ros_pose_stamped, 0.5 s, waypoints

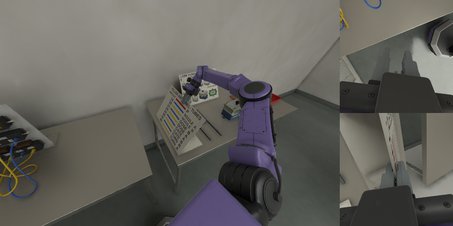R 537 -500 246, 11 49 -86, 20 84 50, 7. L 535 566 382, 19 -19 -96, -71 -71 0, 25. Base. Head -38 42. Camera 116 -51 697, 58 -46 -67, -62 -79 0
right_pose: {position: {x: 0.5366, y: -0.4996, z: 0.2455}, orientation: {x: 0.110, y: 0.959, z: 0.259, w: 0.028}}
right_gripper: {position: 0.0075}
left_pose: {position: {x: 0.5346, y: 0.5661, z: 0.3824}, orientation: {x: 0.915, y: -0.380, z: 0.128, w: 0.053}}
left_gripper: {position: 0.0248}
base: {forward: 0.0000, left: 0.0000, turn_left: 0.000}
head: {pan: -0.665, tilt: 0.734}

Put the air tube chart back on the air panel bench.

right_pose: {position: {x: 0.5373, y: -0.4976, z: 0.2499}, orientation: {x: 0.111, y: 0.959, z: 0.258, w: 0.029}}
right_gripper: {position: 0.0000}
left_pose: {position: {x: 0.5346, y: 0.5660, z: 0.3824}, orientation: {x: 0.915, y: -0.380, z: 0.128, w: 0.053}}
head: {pan: -0.663, tilt: 0.735}
